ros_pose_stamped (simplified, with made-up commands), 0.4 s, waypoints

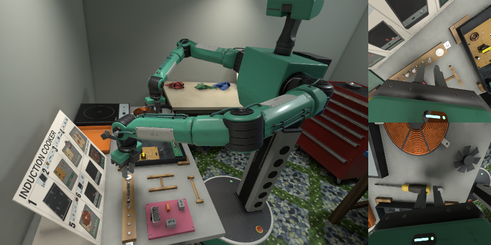R 575 -273 79, -1 1 -100, -96 -26 0, 18. L 735 201 95, 0 0 -100, -71 -71 0, 24. Base. Camera 724 764 661, -27 -82 -50, -96 25 12
right_pose: {position: {x: 0.5754, y: -0.2733, z: 0.0788}, orientation: {x: -0.795, y: 0.606, z: 0.007, w: 0.003}}
right_gripper: {position: 0.0185}
left_pose: {position: {x: 0.7349, y: 0.2010, z: 0.0953}, orientation: {x: -0.924, y: 0.382, z: 0.002, w: 0.001}}
left_gripper: {position: 0.0238}
base: {forward: 0.0000, left: 0.0000, turn_left: 0.000}

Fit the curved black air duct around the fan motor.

right_pose: {position: {x: 0.4753, y: -0.4049, z: 0.0784}, orientation: {x: -0.731, y: 0.682, z: 0.004, w: 0.000}}
left_pose: {position: {x: 0.7350, y: 0.2008, z: 0.0954}, orientation: {x: -0.924, y: 0.382, z: 0.001, w: 0.001}}
